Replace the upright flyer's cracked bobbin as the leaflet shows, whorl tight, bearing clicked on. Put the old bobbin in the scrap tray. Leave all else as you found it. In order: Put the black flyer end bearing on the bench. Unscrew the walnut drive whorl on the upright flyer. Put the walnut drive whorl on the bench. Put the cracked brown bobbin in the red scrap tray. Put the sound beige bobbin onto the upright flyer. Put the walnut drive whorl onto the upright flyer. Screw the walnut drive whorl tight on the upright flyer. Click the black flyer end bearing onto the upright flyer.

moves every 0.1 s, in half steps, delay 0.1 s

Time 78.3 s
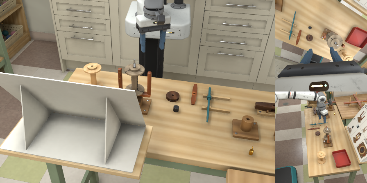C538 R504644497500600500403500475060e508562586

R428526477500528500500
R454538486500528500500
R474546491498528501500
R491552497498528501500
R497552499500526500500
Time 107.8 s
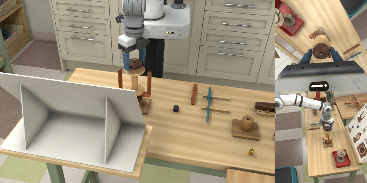C538 R493658493500600500559500580063e502568580

R500498500500388500500
R498498501500388500500
R498500501500388500500
R500500500501390502500
R500500500501390502500
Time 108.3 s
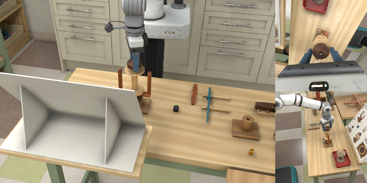C538 R492658493500600500465500594063e502568580

R500498500502388499500
R500498500502388499500
R500500500500388500500
R500500500501388502500
R501498502501388502500
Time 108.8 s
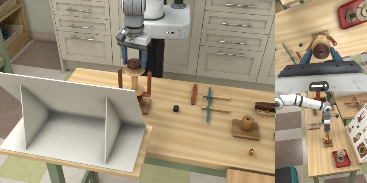C538 R492658493500600500402500521063e502568580

R500498500500390500500
R500500500500390500500
R500500500500388500500
R500500500501388502500
R500498500501388502500
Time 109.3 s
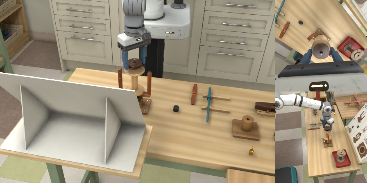C538 R492658493500600500429500430063e502568580

R501498502500388500500
R501500502500388500500
R498500501500390500500
R500498500501390502500
R500498500501388502500
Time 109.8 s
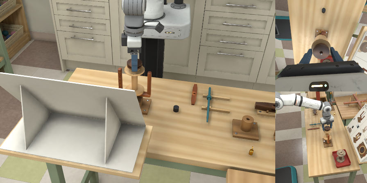C538 R492657493500600500520500402063e502568580

R500500500500388500500
R498500501500396500500
R498500501500434500500
R500498500500474500500
hold
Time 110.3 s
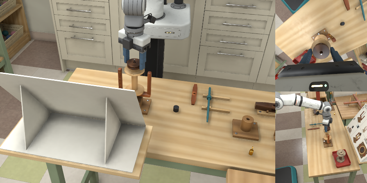C538 R492657493500600500578500438063e502568580

R500500500500500500460
R501500502500500500460
R501500502500500500460
hold
R500500500500500500460
R500500500500500500490
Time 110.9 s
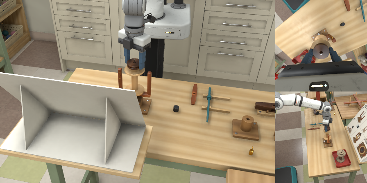C538 R493657493500600500578500438055e502568580

R500500500500500500490
R500500500500500500490
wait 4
R500500500500544500500
R500500500500588500500
R500500500500610500500
R500500500500612500500
R500500500499612498500
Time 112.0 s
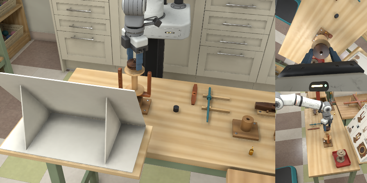C538 R493657493500600500530500405055e503568580

R500500500499612498500
R500500500498612501500
R500500500498612501500
R500500500497612499500
R500500500497612499500
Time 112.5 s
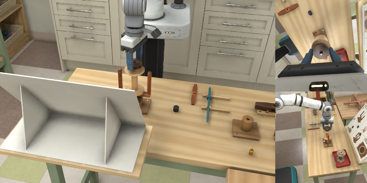C538 R493657493500600501436501423055e502569580

R500500500498610501500
R500500500498610501500
R501500502498612501500
R501500502498612501500
R501500502500612500500
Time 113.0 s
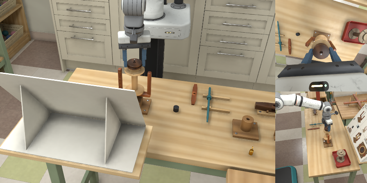C538 R492658493500600500401500512055e502568580

R501500502500612500500
R501500502500612500500
R501500502500612500500
R501500502500612500500
R501500502500610500500
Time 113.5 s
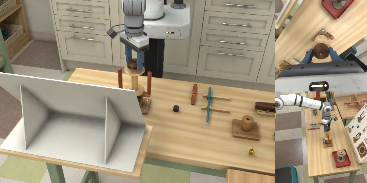C538 R492658493500600500456500590055e502568580

R501500502500610500500
R501500502500612500500
R503500501500612500500
R503500501498612501500
R502500499498612501500
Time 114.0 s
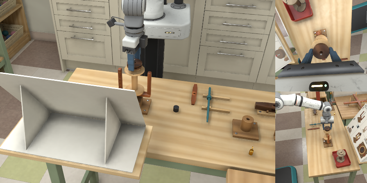C538 R492658493500600501551500586055e502569580

R502500499497604499500
R502500499497568499500
hold
hold
hold
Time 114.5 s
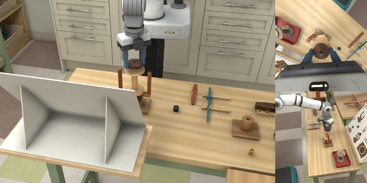C538 R492658493500600500591500542055e502568580

R502500499498500501510
R502500499498500501508
hold
R498498501
R498498501500476500500
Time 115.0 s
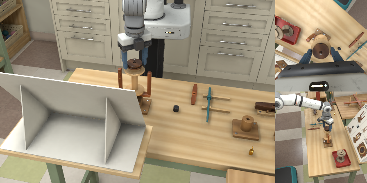C538 R493658493500600500591500542063e503568580

R500498500500434500500
R500500500500402500500
R500500500501390502500
R498500501501388502500
R500500500500388500500
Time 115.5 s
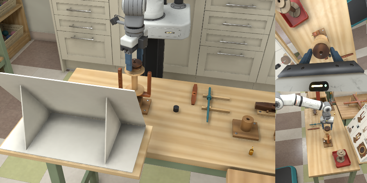C538 R493658493500600500533500594063e503568580

R500498500500388500500
R500498500500388500500
R500500500501388502500
R500500500501388502500
R500500500503388501500
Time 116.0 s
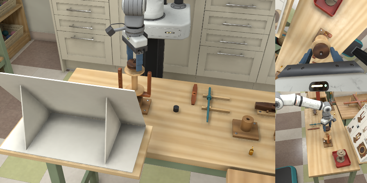C538 R492658493500600500439500579063e503568580

R501498502502390499500
R498500501500390500500
R498500501500388500500
R500500500501388502500
R502500499501388502500
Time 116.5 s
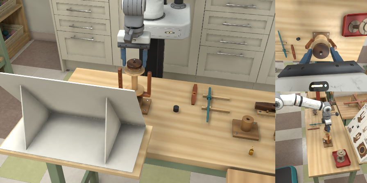C538 R492658493500600500400500492063e502568580

R501498502500388500500
R499498503500390500500
R498500501500390500500
R500500500501388502500
R502500499501388502500
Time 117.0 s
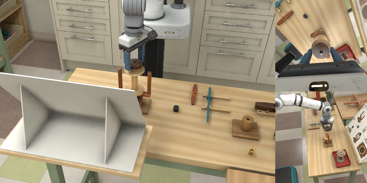C538 R492658493500600500452500412063e502568580

R500498500500388500500
R500500500500388500500
R498500501500390500500
R501500502501390502500
R500498500500388500500
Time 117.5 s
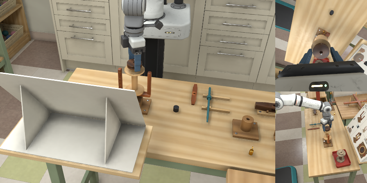C538 R492658493500600500547500412063e502568580

R500498500500412500500
R500500500500454500500
hold
hold
R498498501500502500460
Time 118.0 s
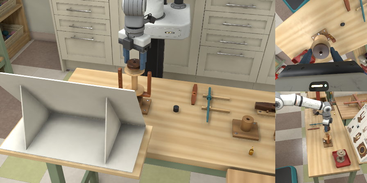C538 R493658493500600500578500438063e502568580

R498498501500500500460
R500500500500500500460
R500500500500500500460
R500500500500500500490
R500500500500500500490
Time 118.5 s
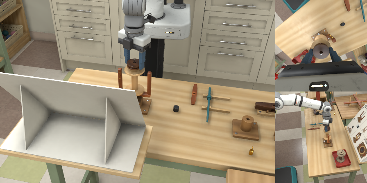C538 R492657493500600500578500438055e502568580

R500500500500500500490
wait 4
R500500500500544500500
R500500500500590500500
R500500500500610500500
R500500500500610500500
R500500500499612498500
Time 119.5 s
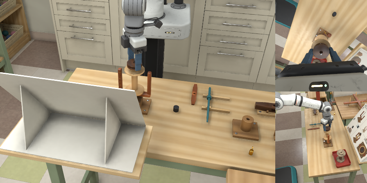C538 R492658493500600500521500402055e502569580

R500500500499612498500
R500500500498612501500
R500500500498612501500
R500500500497612499500
R500500500497612499500
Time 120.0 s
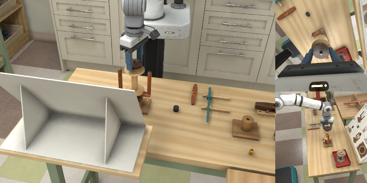C538 R492658493500600501429501430055e502569580

R500500500498612501500
R500500500498612501500
R500500500498610501500
R500500500498610501500
R500500500498612501500
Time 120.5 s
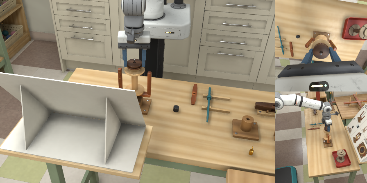C538 R492658493500600500402500521055e502568580

R500500500500612500500
R501500502500612500500
R501500502500612500500
R501500502500612500500
R501500502500612500500
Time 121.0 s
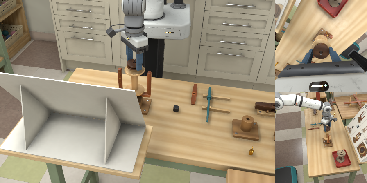C538 R492658493500600500465500594055e502568580

R501500502500612500500
R500500500500612500500
R500500500500610500500
R500500500498610501500
R500500500498612501500
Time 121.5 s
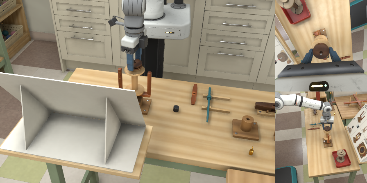C538 R492658493500600501559500581055e502569580

R500500500498606501500
R500500500498568501500
hold
R500500500498504501500
hold
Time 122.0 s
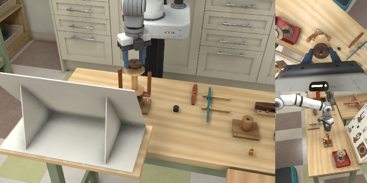C538 R492658493500600501591500542055e502569580

R500500500498500501510
R500500500498500501508
hold
hold
R500500500500492500500
R500500500500456500500
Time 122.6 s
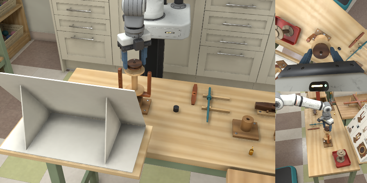C538 R492658493500600500590500544063e502569580

R500500500500416500500
R501498502500394500500
R501498502500388500500
R500500500500388500500
R500500500501388502500
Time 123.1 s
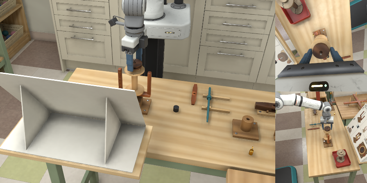C538 R493658493500600500524500597063e502568580

R500500500501388502500
R500498500500388500500
R498500501500390500500
R498500501500390500500
R500500500501388502500
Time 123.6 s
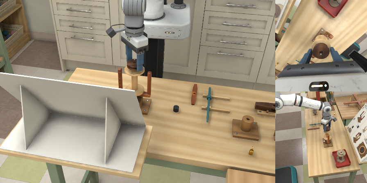C538 R492658493500600500432500573063e502568580

R500498500501388502500
R500500500501388502500
R500500500502388499500
R500500500502388499500
R500498500500390500500
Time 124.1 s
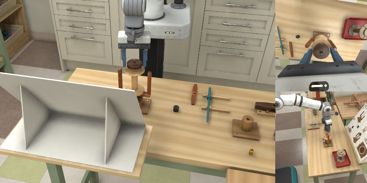C538 R492658493500600500402500482063e502569580

R501498502500390500500
R501498502501388502500
R500500500501388502500
R500500500500388500500
R500500500500390500500
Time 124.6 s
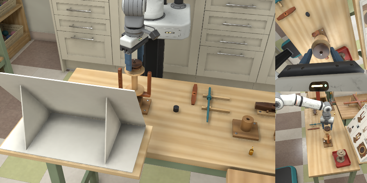C538 R493658493500600500462500408063e502569580

R498500501500390500500
R500500500500388500500
R500500500500388500500
R500498500500388500500
R501500502500396500500
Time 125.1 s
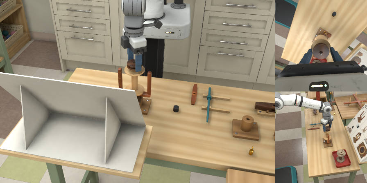C538 R492658493500600500556500417063e502569580

R501500502500432500500
hold
hold
R500498500500500500460
R500498500500500500460
R500500500500500500460
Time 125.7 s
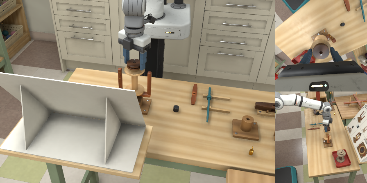C538 R493658493500600500578500438062e502568580

R500500500500500500460
R500500500500500500490
R500500500500500500490
R500500500500500500490
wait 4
R500500500500544500500
R500500500500590500500
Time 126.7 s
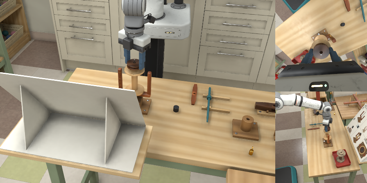C538 R493658493500600500572500430054e502568580

R500500500500610500500
R500500500500612500500
R500500500498612501500
R500500500498612501500
R500500500500610500500
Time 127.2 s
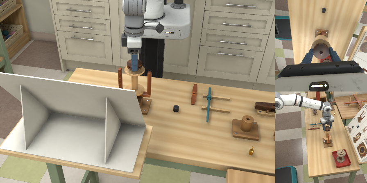C538 R493658493500600500481500402054e503569580

R500500500499612498500
R500500500497612499500
R500500500497612499500
R500500500498612501500
R501500502498612501500
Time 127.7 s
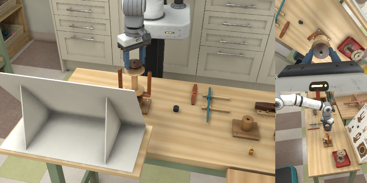C538 R493658493500600500407500463054e502569580

R501500502498610501500
R501500502498610501500
R501500502500612500500
R501500502500612500500
R501500502500612500500
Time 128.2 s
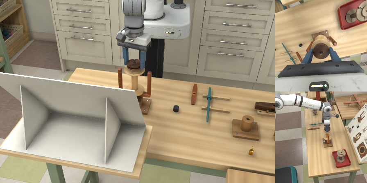C538 R492658493500600500418500557054e502568580

R501500502500612500500
R501500502500612500500
R501500502500612500500
R501500502500612500500
R501500502499610498500
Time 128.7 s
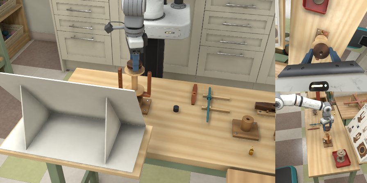C538 R492658493500600500504500600054e502569580

R501500502499610498500
R503500501500612500500
R502500499498612501500
R502500499498604501500
R502500499498568501500
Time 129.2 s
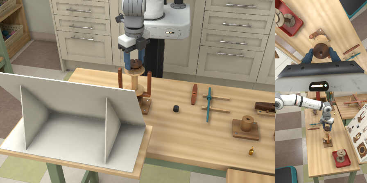C538 R492658493500600501585500553054e502569580

hold
R500500500498504501500
hold
R500500500498500501510
R500500500498500501509
hold
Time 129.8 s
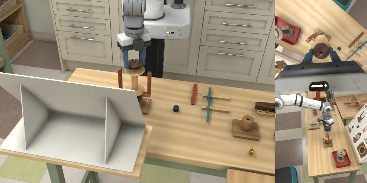C538 R492658493500600501591500542060e502569580

hold
R500500500500492500500
R500500500500456500500
R500500500500416500500
R500498500500394500500
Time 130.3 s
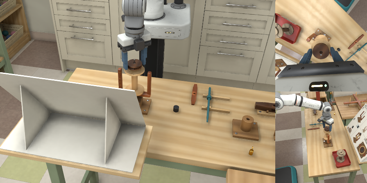C538 R492658493500600500580500560063e502568580

R500498500500388500500
R500500500500388500500
R500500500501388502500
R500500500501388502500
R500500500502388499500
